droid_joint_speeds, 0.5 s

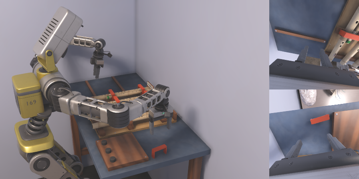R joints 95 62 -96 89 -87 88 115, 474 -367 111, 1 0 -100, -100 -1 -1, 87. L joints 114 61 -113 103 -74 94 34, 398 307 147, -17 2 -98, -10 -100 0, 40. Torso joints 360. Base. Camera -226 -1457 988, 41 79 -45, 89 -46 0

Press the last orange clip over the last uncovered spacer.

[-0.13, 0.28, -0.03, 0.08, -0.07, -0.13, -0.26, 0.21, 0.00, 0.00, 0.00, 0.00, 0.00, 0.00, 0.00, 0.64, 0.000, 0.000, 0.000, 0.000]
